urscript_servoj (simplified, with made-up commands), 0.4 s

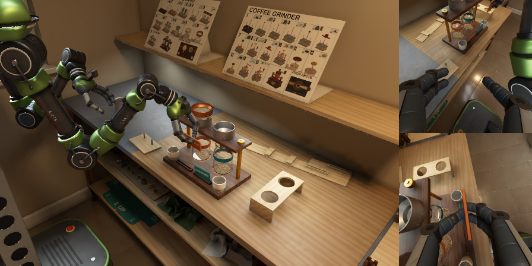R joints 33 11 129 -3 -85 139, 459 -546 1038, 2 -57 -82, -99 8 -9, 0, tips 0 -7 144, 12 8 146, -12 9 146. L joints -41 7 136 53 -104 87, 347 -156 1064, 38 -60 -71, -85 -52 -1, 62, tips 0 40 146, 12 -39 146, -12 -39 146. Torso joints 597. Base. Camera -162 -1231 1623, 59 62 -52, 72 -69 0
right: servoj([0.5707, 0.1946, 2.2468, -0.0555, -1.4849, 2.4327])
right: rq_move(255)
right: set_thumb([0.000, -0.007, 0.144])
right: set_index([0.012, 0.008, 0.146])
right: set_middle([-0.012, 0.009, 0.146])
left: servoj([-0.7073, 0.1189, 2.3790, 0.9228, -1.8204, 1.5249])
left: rq_move(130)
left: set_thumb([0.000, 0.040, 0.146])
left: set_index([0.012, -0.039, 0.146])
left: set_middle([-0.012, -0.039, 0.146])
set_torso([0.597])
set_base([0.000, 0.000, 0.0000])

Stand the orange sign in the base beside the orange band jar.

right: servoj([0.5743, 0.1960, 2.2442, -0.0516, -1.4853, 2.4320])
right: set_thumb([0.000, 0.018, 0.129])
right: set_index([0.012, -0.017, 0.132])
right: set_middle([-0.012, -0.015, 0.132])
left: servoj([-0.7109, 0.1210, 2.3768, 0.9196, -1.8199, 1.5264])
left: rq_move(129)
set_base([0.000, 0.049, -0.0225])
